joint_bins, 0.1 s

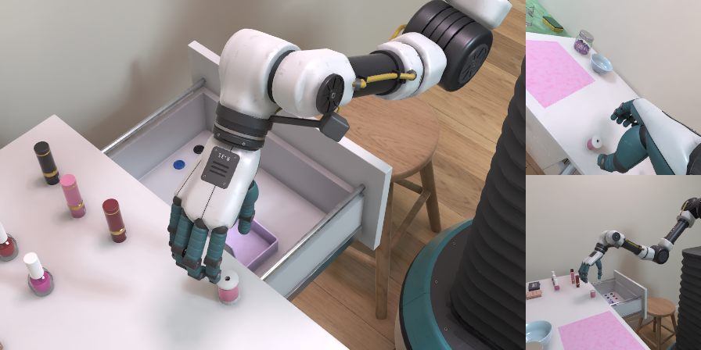R joints 40 5 82 15 -80 -14, 640 -232 907, 7 2 -100, 96 26 7, 65, tips 15 7 125, 21 86 126, 4 86 125, -12 87 122, -27 88 109. Torso joints 336. Camera 978 166 1669, -45 -45 -77, -69 73 -2

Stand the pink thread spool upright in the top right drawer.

126 127 122 128 136 126 129 128 126 128 128 128 128 128 128 128 128 127 128 128 127 128 128
